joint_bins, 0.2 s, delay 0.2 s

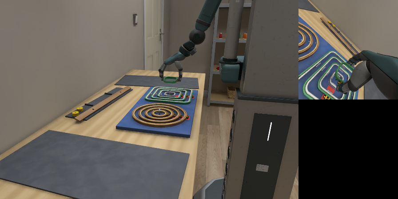R joints -90 20 138 -15 0, 49 433 114, 0 0 -100, 1 100 0, 71, tips 15 5 124, 22 90 125, 3 92 125. Torso joints 649. Base. Camera -1055 266 400, 91 23 -34, 25 -97 0

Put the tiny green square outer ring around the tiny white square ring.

129 128 128 128 128 148 128 128 128 128 128 128 128 128 128 128 128 128 128
